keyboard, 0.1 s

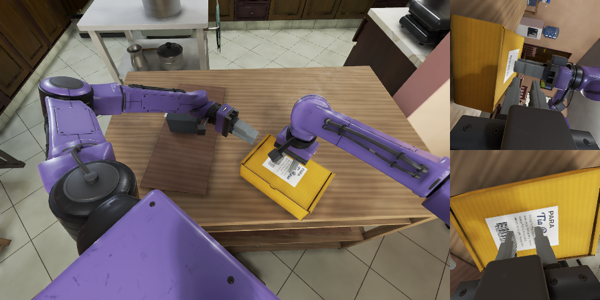R 183 531 307, 0 100 0, 76 0 -65, 32. L 83 501 384, 83 14 -54, 12 -99 -8, 19. Base. Head 40 56. Camera 1452, 0 83 56, 100 0 0

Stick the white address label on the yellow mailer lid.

R> a1 f6 w1 L> a7 r9 w6 z40
